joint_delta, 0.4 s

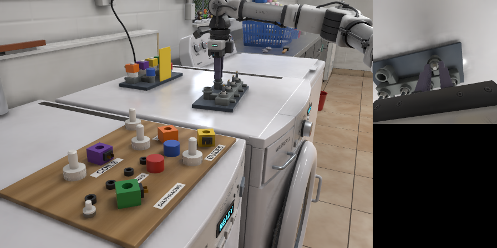R joints 68 99 -86 71 -83 97 -4, 761 -332 63, -1 0 -100, 14 -99 0, 18. Torso joints 688. Base. Camera 342 712 317, 43 -83 -36, -89 -46 0

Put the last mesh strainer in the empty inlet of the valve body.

R502523518537522518553500 B500500500
